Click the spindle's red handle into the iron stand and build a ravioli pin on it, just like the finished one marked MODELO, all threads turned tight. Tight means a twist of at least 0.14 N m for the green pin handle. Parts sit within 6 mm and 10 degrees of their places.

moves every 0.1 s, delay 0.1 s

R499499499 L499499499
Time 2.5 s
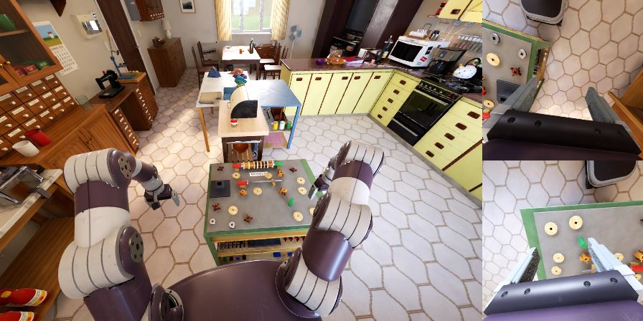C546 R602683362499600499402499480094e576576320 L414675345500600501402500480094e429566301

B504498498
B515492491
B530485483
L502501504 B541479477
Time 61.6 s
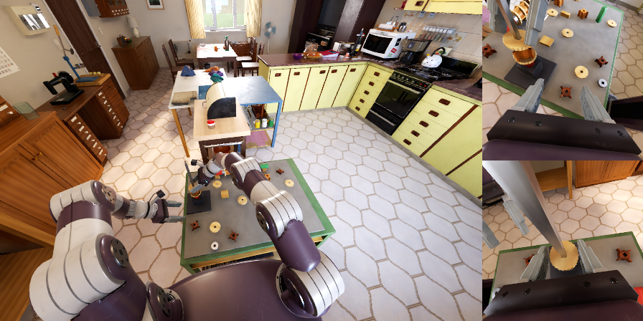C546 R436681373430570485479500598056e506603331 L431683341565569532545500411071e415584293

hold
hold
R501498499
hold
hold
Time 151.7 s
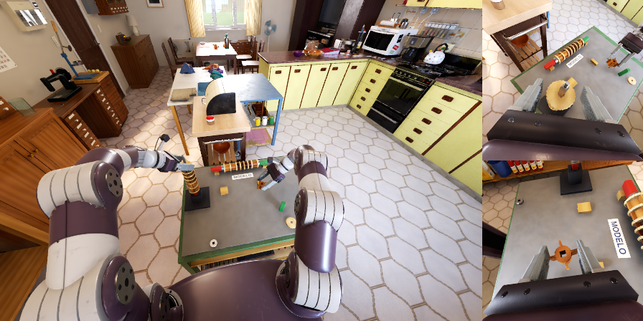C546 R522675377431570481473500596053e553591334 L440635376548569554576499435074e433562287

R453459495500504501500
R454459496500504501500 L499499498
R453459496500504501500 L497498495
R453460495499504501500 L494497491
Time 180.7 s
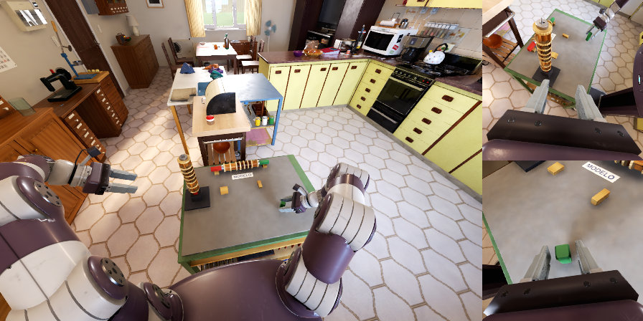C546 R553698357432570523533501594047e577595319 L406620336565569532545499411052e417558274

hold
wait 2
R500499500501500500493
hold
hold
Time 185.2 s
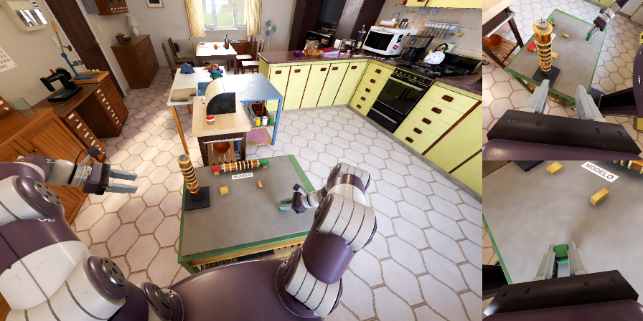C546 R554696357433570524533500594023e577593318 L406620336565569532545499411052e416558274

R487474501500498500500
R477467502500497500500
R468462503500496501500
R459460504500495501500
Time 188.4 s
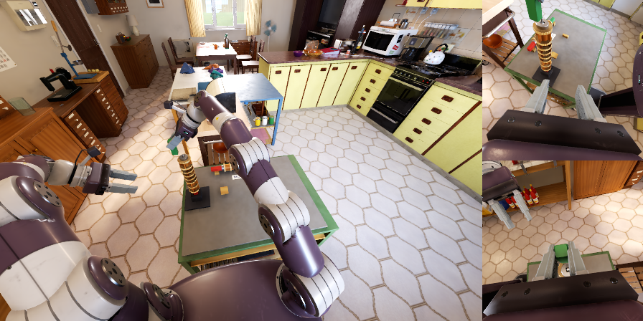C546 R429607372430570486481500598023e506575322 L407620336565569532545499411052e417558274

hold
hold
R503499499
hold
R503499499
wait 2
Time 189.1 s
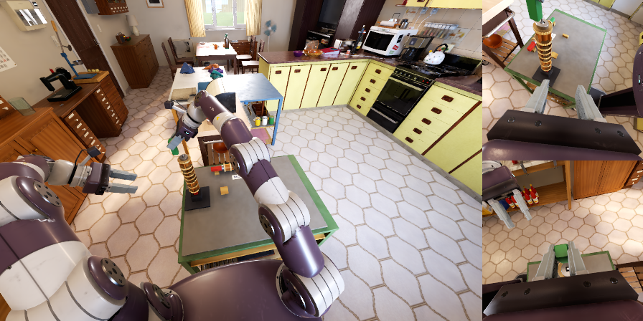C546 R430607373430570486481500598023e507575323 L407620336565569532545499411052e417558274

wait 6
R502500499
R504500499
R506500500
R507499500
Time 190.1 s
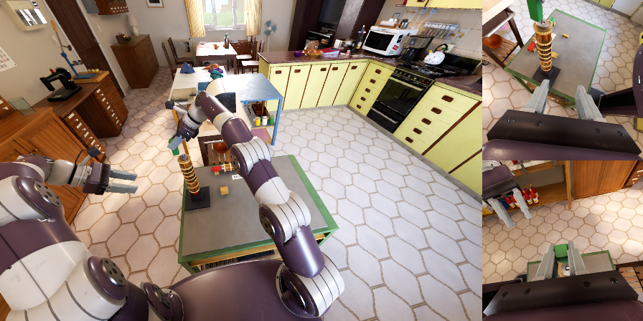C546 R431608373430570486481500598023e507575322 L407620336565569532545499411052e417558274

R507500500
R507500499
R506501499
R507500500
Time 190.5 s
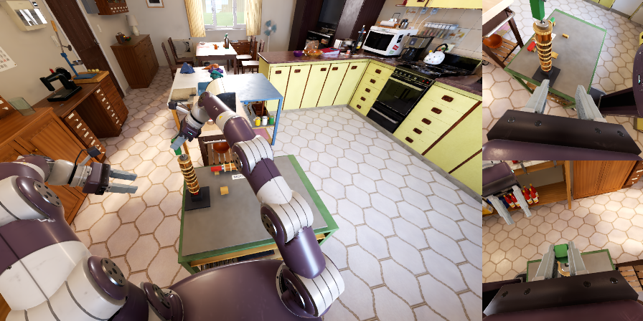C546 R433608373430570486481500598023e509573322 L407620336565569532545499411052e417558274

R507500500
R507500500
R506501500
R506501499
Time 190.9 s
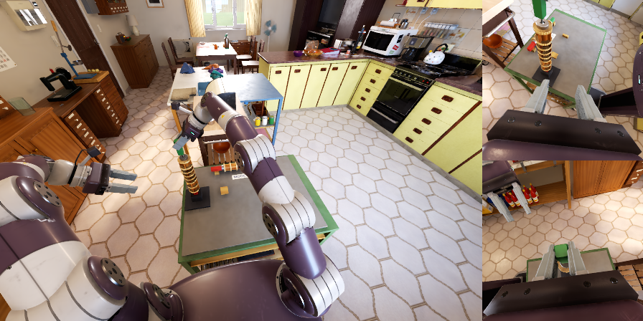C546 R435609374430570486481500598023e510572322 L407620336565569532545499411052e417558274

R504502499
R502503499
R501504499
R502503499
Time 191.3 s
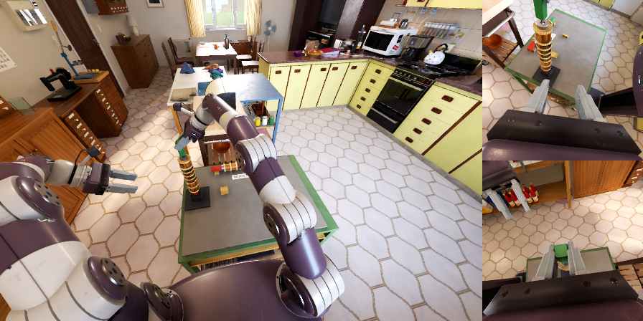C546 R436610374430570486481500598023e510572322 L407620336565569532545499411052e417558274

R502503499
R502504499
R502504499
R502503499
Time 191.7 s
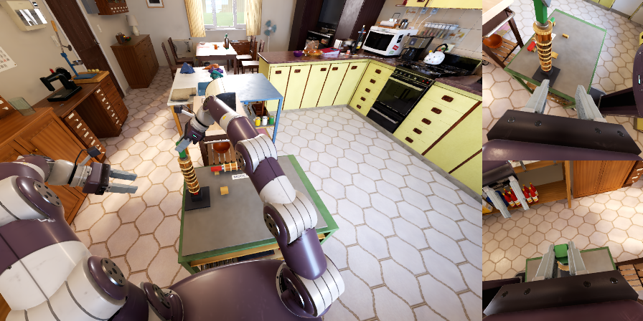C546 R436612374430570486481500598023e511572322 L407620336565569532545499411052e417558274

R502502499
R502503499
R502499499
hold
hold
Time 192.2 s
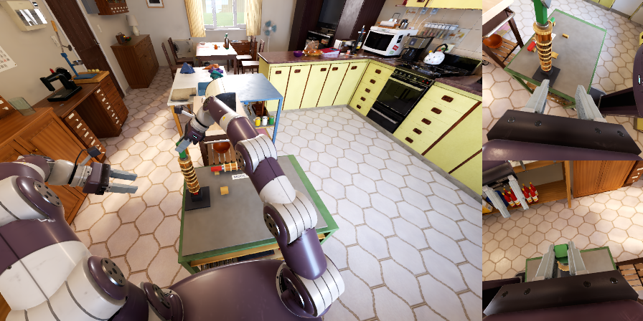C546 R436612374430570486481500598023e511572322 L407621336565569532545499411052e417558274

hold
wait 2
R502499499500500500527
hold
hold
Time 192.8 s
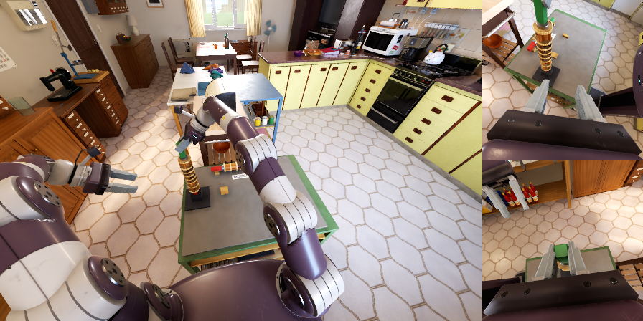C546 R436612374430570486481500598050e511572322 L407620336565569532545499411052e417558274

hold
hold
R505498499
R510497500
R519496503500501500500
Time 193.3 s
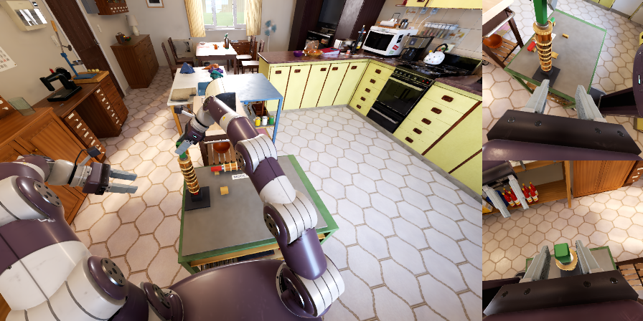C546 R437612374430570486481500598050e512571321 L407620336565569532545499411052e417558274

R526495507500503500500
R533497515500507500500
R538500523500511500500
R540505533501518500500
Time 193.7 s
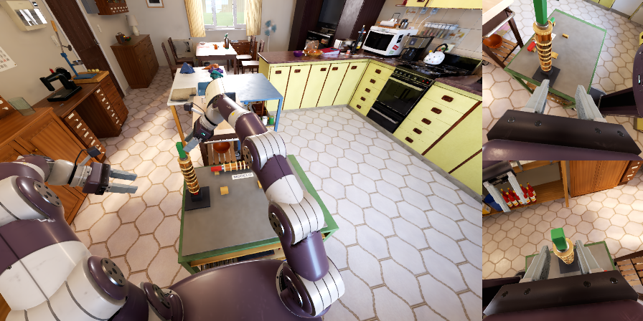C546 R448611379429570491488500599050e519567321 L407620336565569532545499411052e417558274

R538510541501524500500
R537513547500528500500
R536515550500531500500
R533514547501529500500
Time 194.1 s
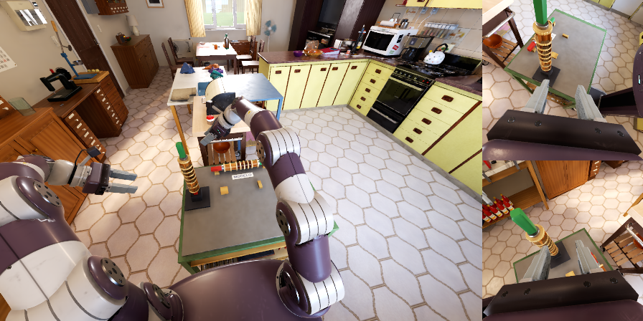C546 R463616397430570516523500597050e525567322 L406620336565569532545499411052e417558274

R528512539501525500500
R521509528501518500500
R514506519501512500500
R508502510501507499500
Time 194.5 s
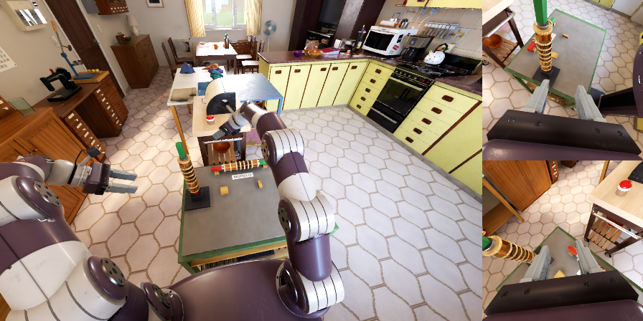C546 R474621412439570537552500585050e527569324 L406620336565569532545499411052e417558274

hold
R501499499500501500500
hold
hold
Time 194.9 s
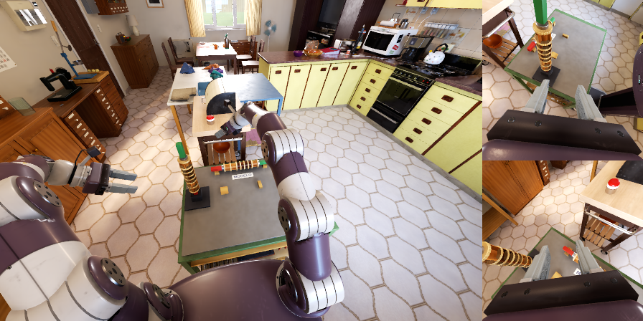C546 R475621414441570540556500583050e527569324 L406620336565569532545499411052e417558274

R501497499 L501497499
R501494499e499496501 L501494499e499495501
R501489499e499490501 L501489499e499490501
R501484499e499485501 L501484499e499485501
R501480499e499482501 L501480499e500481501
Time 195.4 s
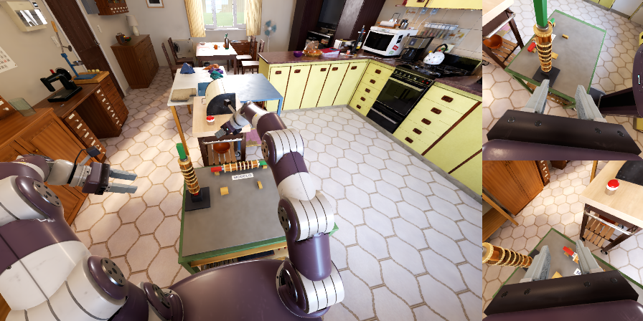C546 R475621414441570540556500583050e527568324 L406620336565569532545499411052e417557274

R501476499e500480501 L501477499e500479501
R501473499e500479500 L501473499e500478500
R501474499e500479500 L501473499e500478500
R501475499e500479501 L501475499e500478500
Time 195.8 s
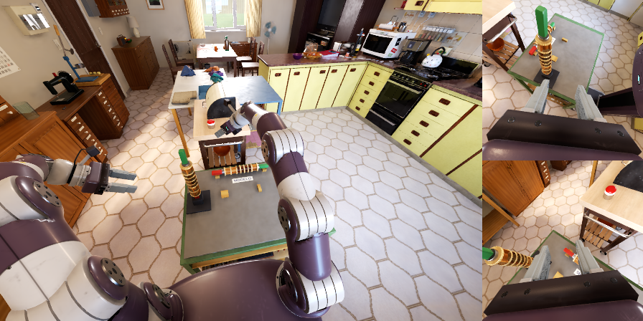C546 R475620414441570540556500583050e527567324 L406619336565569532545499411052e417556274

R501477499e500479501 L502477499e500479501
R501478499e500480501 L502478499e500479501
R501478498e500480501 L501478499e499479501
R501478498e500480501 L501479499e499479501
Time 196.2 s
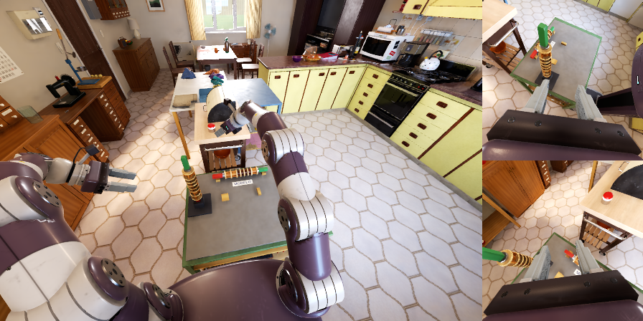C546 R475620414441570540556500583050e527567324 L407619336565569532545499411052e417556274

R501478499e500480501 L501478499e499480501
R501477499e500480501 L501477499e500479501
R501478499e500480501 L501478499e499479501
R501478499e500480501 L501478499e499479501
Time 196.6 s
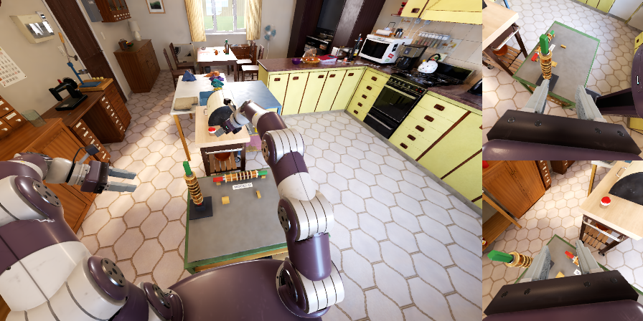C546 R475619414441570540556500583050e527567324 L406619336565569532545499411052e417556274

R501478499e500479501 L501478499e499479501
R501478498e500479501 L501478498e500479501
R501478498e500480501 L501477498e500479501
R501478499e500480501 L501478499e500480501
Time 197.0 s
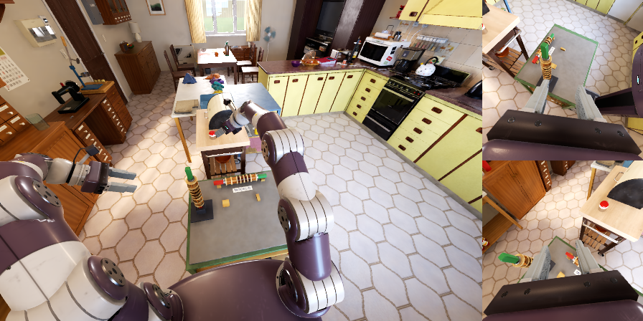C546 R475620414441570540556500583050e527567324 L406619336565569532545499411052e417556274

R502477499e500480501 L502478499e500480501
R502478499e500480501 L502477499e500479501
R501478499e500480501 L501478499e499479501
R501479499e499481501 L501479499e499480501
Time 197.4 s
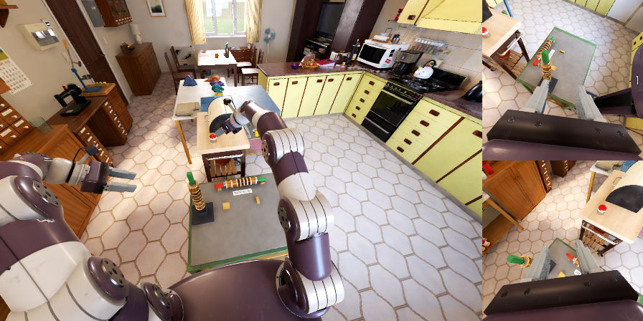C546 R475619414441570540556500583050e527567324 L407619336565569532545499410052e417556274

R501479499e500481501 L501479499e499480501
R501479498e500481501 L501478499e500480501
R501479498e500481501 L501479499e500481501
R501479499e500481501 L502479499e500480501
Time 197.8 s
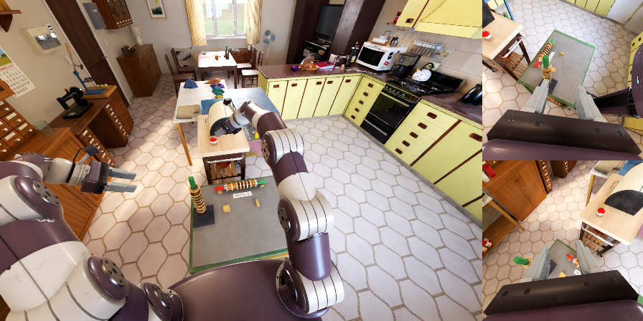C546 R475620414441570540556500583050e527567324 L406619336565569532545499411052e417556274

R502482499e500481502 L502482498e499480501
R502486499e500484502 L501486499e498483502
R501491499e500490501 L501491499e498490502
R501495499
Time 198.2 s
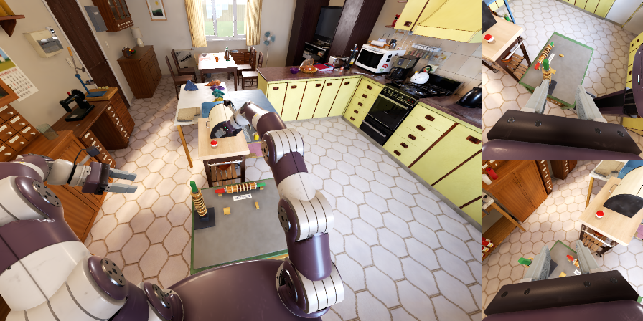C546 R475621414441570540556500583050e527569325 L406621336565569532545499411052e417557274

hold
hold
hold
hold
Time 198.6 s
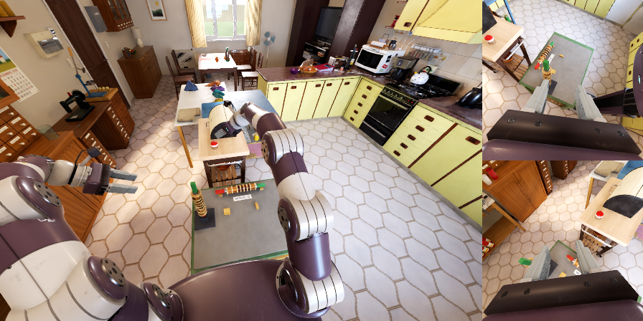C546 R475621414441570540556500583050e527569324 L406621336565569532545499411052e417558274

hold
L502499501500499499500
L504499507499496498500
L508500515498491495500
L511501523497486492500
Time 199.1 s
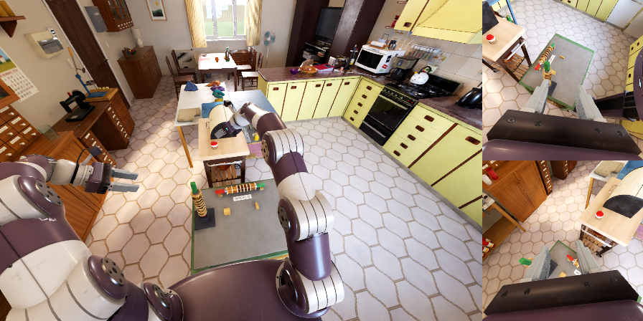C546 R475621414441570540556500583050e527569324 L408621340566567535550496413052e417558275

L514502531495482488500
L517502538493478484500
L519503544491473480500
L520504548488468475500
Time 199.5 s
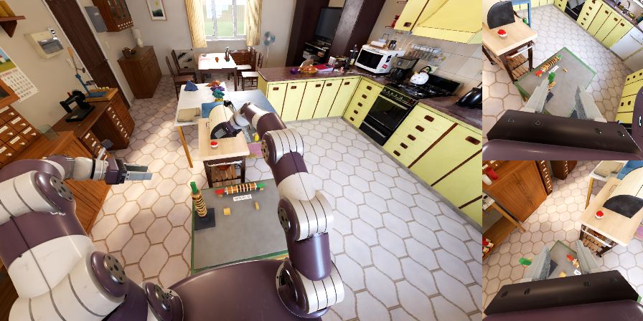C546 R475621414441570540556500583050e527569324 L414622355566557549571474434052e418561280

L521506551485465470500
L520509551482462465500
L519515551478459460500
L517521547474457456500
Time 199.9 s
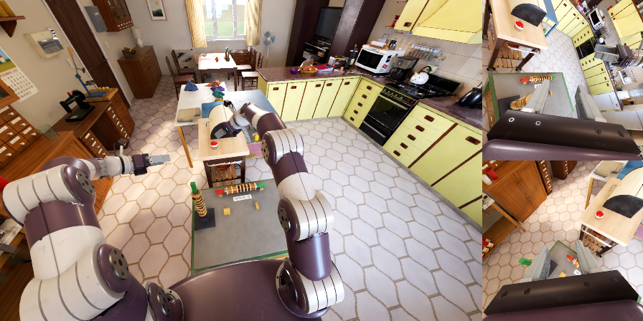C546 R475621414441570540556500583050e527569324 L422627377559542569567427487052e420565288

L515530542471455452500
L514539535469453449500
L514549525467451447500
L512556513466448447500
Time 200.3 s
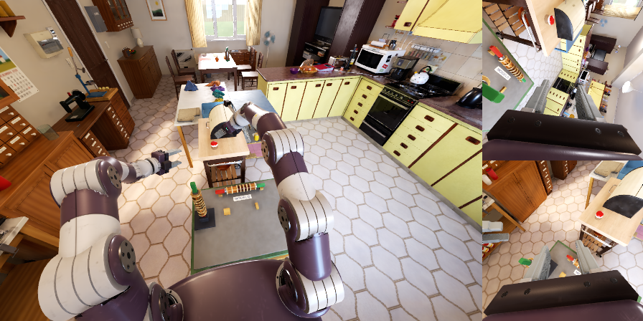C546 R475621414441570540556500583050e527569324 L428643393537542583489413549052e426571298

L506559502466445449500
L496554494468442453500
L484541488472440459500
L474525482475437463500
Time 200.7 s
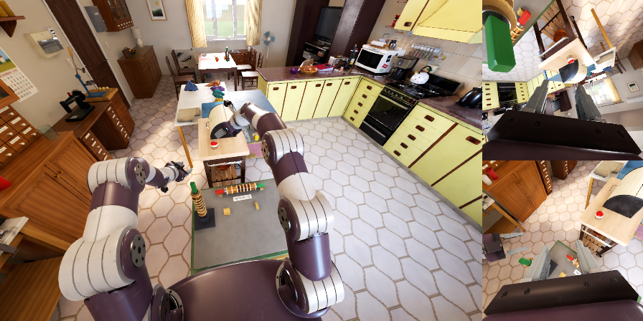C546 R475621414441570540556500583050e527569324 L426665393506565576408474529052e433574304

L472513476478435466500
L478505471481435469500
Re500503502 L490502467483438472500e507493501
L500498465484442474500
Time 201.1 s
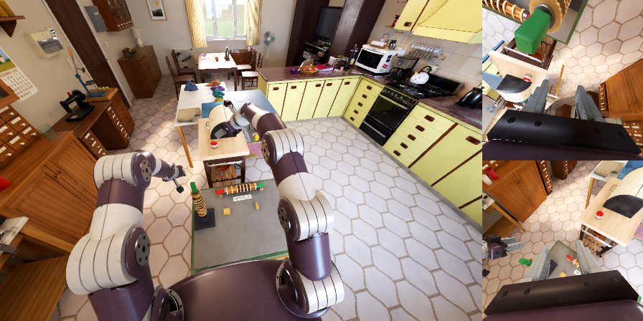C546 R475621414441570540556500583050e527569324 L418669382484586548419516443052e437571305

L510496466485447477500
L518495468486453480500
L521493470487458483500
L521491474487464486500
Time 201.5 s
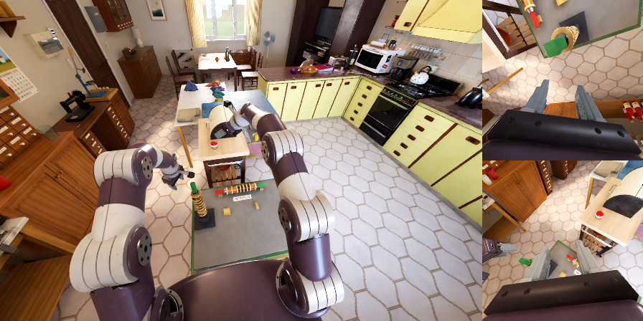C546 R475622414441570540556500583050e527569324 L424668369489598518481516403052e439568304

L521491478488471489500
L518492483491478491500
L514493487493484493500
L508495492496491496500
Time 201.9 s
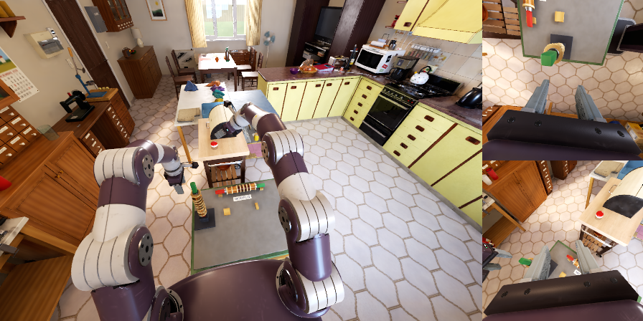C546 R475622414441570540556500583050e527569324 L431664362499600502516503401052e440567304

L504497495498496498500
hold
hold
L503500504501500500500
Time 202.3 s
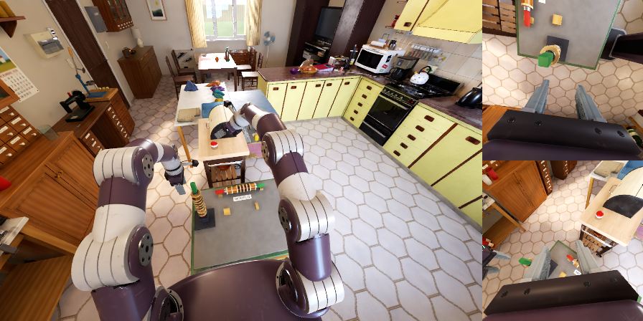C546 R475622414441570540556500583050e527569324 L432664361501600501520501402052e440567304

L507501511502500500500
L512504521503500500500
L515507527504499501500
L514511524
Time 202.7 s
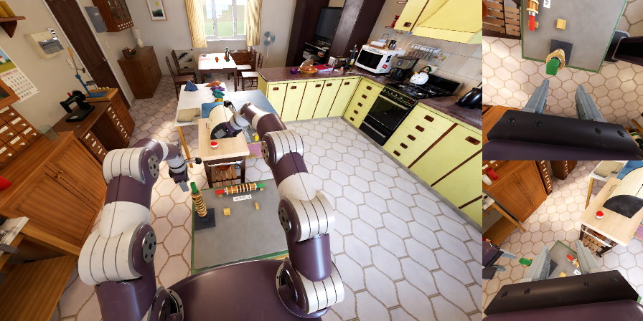C546 R475622414441570540556500583050e527569324 L436666370500600504520504402052e442571309

L511516517502500500500
L506522508500500500500
L502526501499500500500
L500527498498500500500
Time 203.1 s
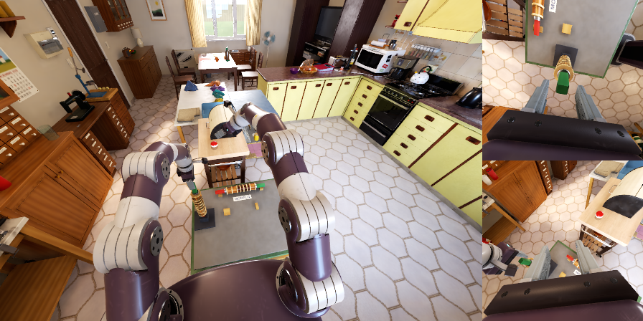C546 R475622414441570540556500583050e527569324 L439675374500600504521504402052e443579314

L500526498498500499500
L500520499498500500500
L500513498
L500505498500500500500
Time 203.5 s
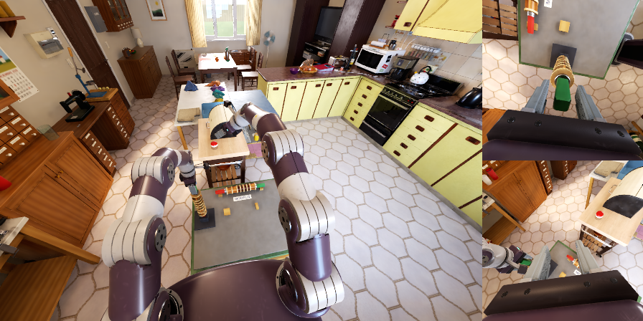C546 R475622414441570540556500583050e527569324 L439684374500600500521500402052e443586317

L500501498
hold
hold
L500499499500500500493
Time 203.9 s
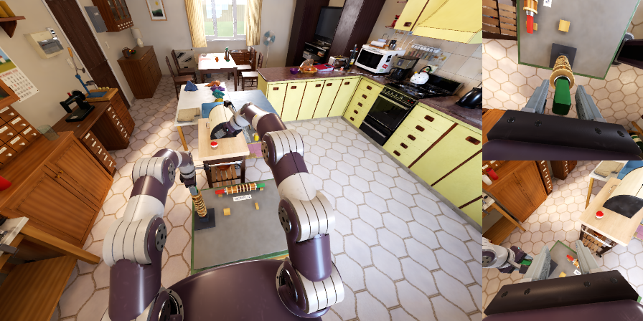C546 R475622414441570540556500583050e527569324 L439685374500600501521501402052e443586317

L501499500500501500472
hold
L501499499500500500500
hold
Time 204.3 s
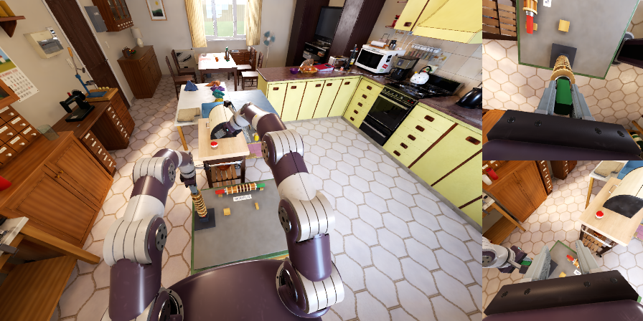C546 R475622414441570540556500583050e527569324 L439685374500600500520500402028e443587317

L501499498500504500495
L501499499500525500500
L501499499500547500500
L501499499500558500500
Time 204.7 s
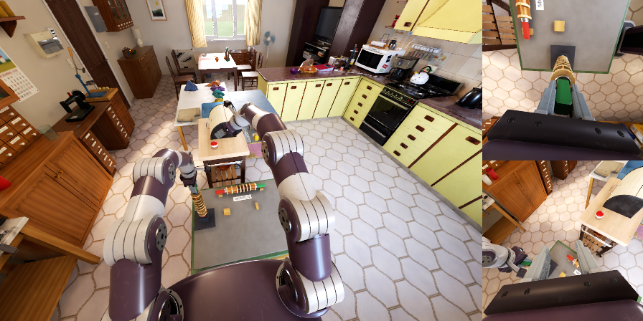C546 R475622414441570540556500583050e527569324 L439685374500600500485500401028e443587317

L501499499500561500500
L501499499500562500500
L501499499500562500500
L501499499500561500500
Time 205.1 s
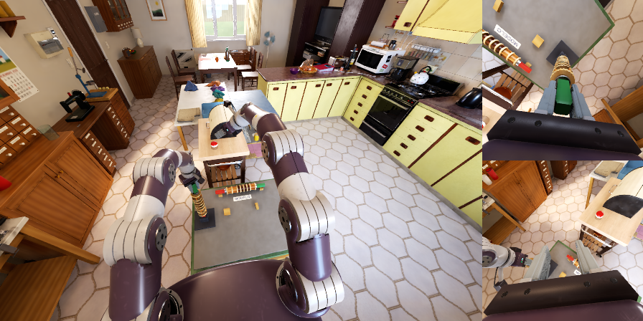C546 R475622414441570540556500583050e527569324 L439685374500600501413500450028e443587317

L501499499500561500500
L501499499500561500500
L501499499500562500500
L501499499500562500500
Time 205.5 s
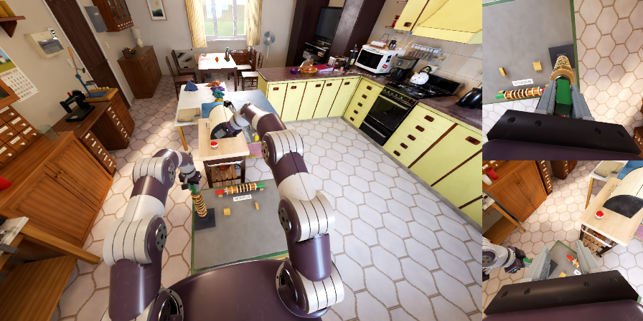C546 R475622414441570540556500583050e527569324 L439685374500600501407500536028e443587317

L501499499500561500500
L501499499500561500500
L501499499500561500500
L502499499500561500500
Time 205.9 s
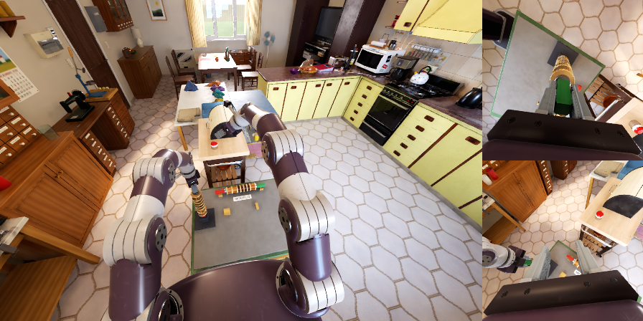C546 R475622414441570540556500583050e527569324 L439685374500600501471499596028e443587317

L502499499500560500500
L501499498500561500500
L501499498500560500500
L502499498500552500500
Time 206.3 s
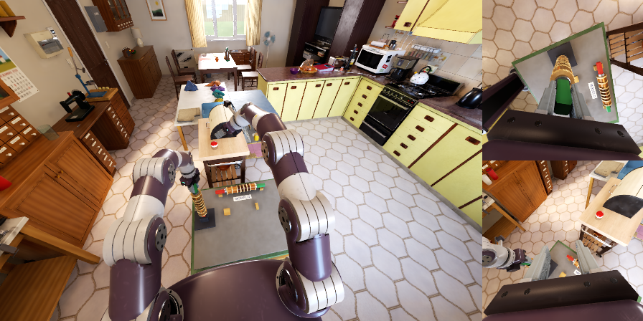C546 R475622414441570540556500583050e527569324 L439685374500600501555499583028e443587317

L502499498500540500500
L501499498500523500500
hold
hold
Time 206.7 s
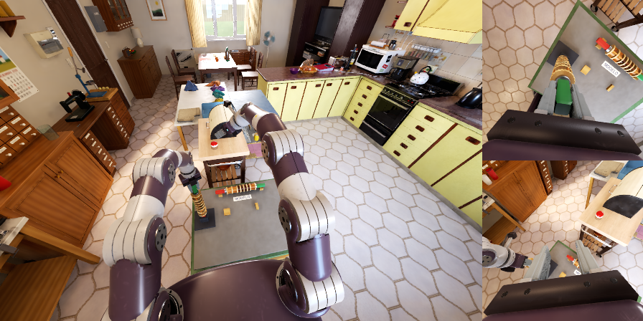C546 R475622414441570540556500583050e527569323 L439685374500600501583499556028e443587317

R501499498
L501499498500500500517
hold
hold
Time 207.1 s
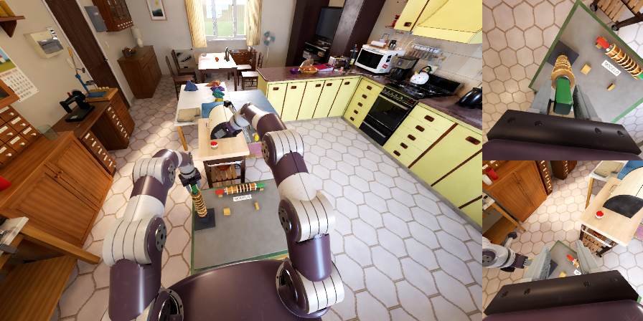C546 R475622413441570540556500583050e527569324 L439685374500600501583499556045e443587317

hold
L500499499500495500500
L500499499500475500500
L500499499500453500500
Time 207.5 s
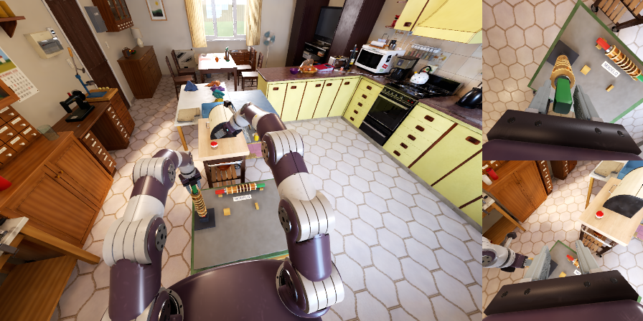C546 R475622414441570540556500583050e527569324 L439685374500600500573499568045e443587317

L500499499500442500500
L500499499500439500500
L501499498500438500500
L501499498500439500500
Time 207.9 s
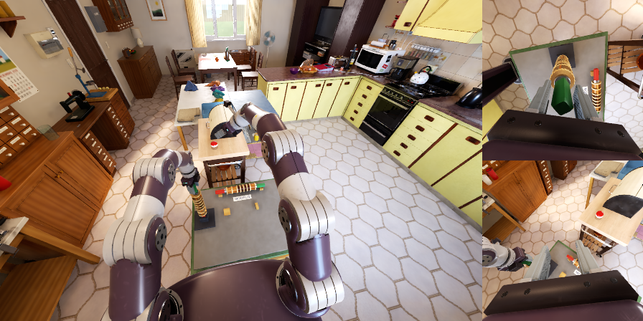C546 R475622414441570540556500583050e527569324 L439685374501600500495500600045e443587317

L500499499500439500500
L500499499500439500500
L500499499500438500500
L500499499500438500500
